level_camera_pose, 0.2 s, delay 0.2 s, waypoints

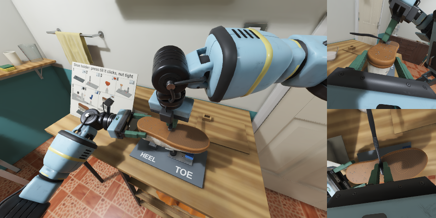R 28 288 273, 7 97 25, 92 3 -38, 12. L -66 326 295, 99 1 -14, -14 1 -99, 76. Base. Camera 467, 0 64 77, 100 0 0
R507572318507597525592503462012 L484582324599501486486501401076 B500500500

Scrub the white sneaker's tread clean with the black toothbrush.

R508573319507596526593504463000 L484582324599502486486502401066
